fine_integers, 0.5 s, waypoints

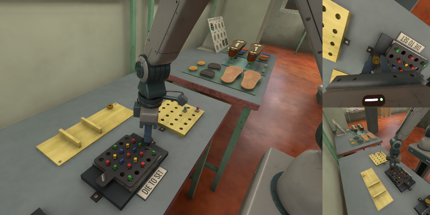R 477 29 58, 0 0 -100, -62 79 0, 23. Base. Camera 208 360 448, 48 -69 -55, -78 -62 9
47728,2906,5811,-10244,29659,13,2319,0,0,0

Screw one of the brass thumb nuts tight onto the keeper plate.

47748,2903,5819,-10495,29572,14,3319,-6,0,-4
